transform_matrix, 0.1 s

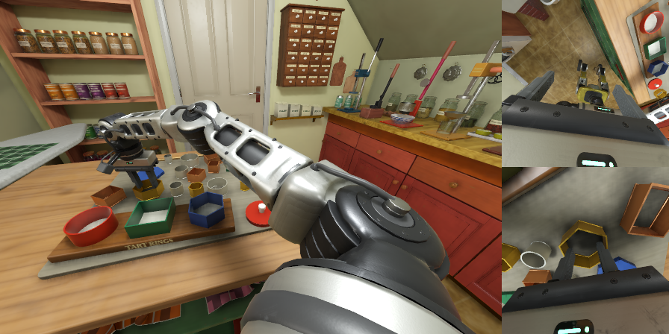R 631 -299 53, 8 -12 -99, 84 55 0, 42. L 367 169 456, 0 0 -100, 0 -100 0, 110. Base. Head -59 30. Camera 87 -78 386, 44 -75 -49, -86 -51 0
right matrix: -0.540 0.838 0.077 0.631 0.830 0.546 -0.116 -0.299 -0.139 0.001 -0.990 0.053; gripper: 0.042
left matrix: 1.000 0.002 0.002 0.367 0.002 -1.000 -0.001 0.169 0.002 0.001 -1.000 0.456; gripper: 0.110
base: 0.000 0.000 0.000
head: -1.034 0.517

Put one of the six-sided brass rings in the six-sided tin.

right matrix: -0.540 0.838 0.079 0.631 0.830 0.546 -0.116 -0.299 -0.140 0.003 -0.990 0.049; gripper: 0.056
left matrix: 1.000 0.002 0.002 0.366 0.002 -1.000 -0.001 0.169 0.002 0.001 -1.000 0.456
head: -1.033 0.517
